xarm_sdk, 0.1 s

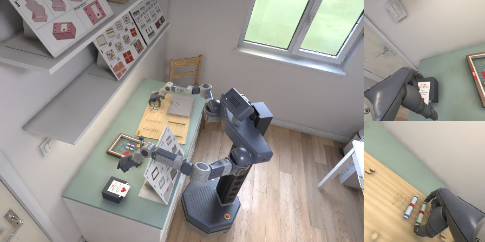R 403 -677 23, 0 0 -100, 92 -39 0, 41, tips 15 7 125, 15 83 125, 7 43 67, -10 40 60, -21 40 54. L 691 41 202, 1 -14 -99, -100 8 -2, 64, tips 15 7 125, 15 -101 125, 6 -44 74, -9 -40 66, -21 -40 60. Base. Camera 694 877 1422, -24 -67 -70, -96 25 9
right.set_servo_cartesian([403.1, -677.0, 23.4, 179.8, 0.0, 67.1])
right.set_gripper_position(365)
right.move_thumb(14.9, 7.1, 124.6)
right.move_index(15.1, 83.2, 125.3)
right.move_middle(6.6, 43.5, 67.3)
right.move_ring(-9.7, 40.0, 59.9)
right.move_little(-20.8, 40.3, 54.4)
left.set_servo_cartesian([691.5, 41.3, 201.6, -179.0, -7.9, -94.5])
left.set_gripper_position(567)
left.move_thumb(15.0, 6.9, 124.6)
left.move_index(15.2, -100.7, 125.3)
left.move_middle(6.3, -43.5, 74.3)
left.move_ring(-9.5, -40.3, 66.5)
left.move_little(-21.2, -39.5, 59.6)
base.move(0.0, 0.0, 0.0)

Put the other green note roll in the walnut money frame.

right.set_servo_cartesian([402.8, -677.1, 30.1, 180.0, 0.0, 67.1])
right.set_gripper_position(231)
right.move_thumb(15.2, 18.9, 124.5)
right.move_index(16.1, 70.4, 124.4)
right.move_middle(6.6, 43.5, 64.3)
right.move_ring(-9.7, 41.0, 56.9)
right.move_little(-20.9, 40.3, 52.4)
left.set_servo_cartesian([691.4, 41.1, 201.7, -179.0, -7.9, -94.5])
left.set_gripper_position(563)
left.move_thumb(15.7, 6.9, 124.3)
left.move_index(15.2, -100.7, 125.5)
left.move_middle(6.3, -43.7, 74.6)
left.move_little(-21.1, -39.6, 59.7)
base.move(0.0, -0.1, 0.0)
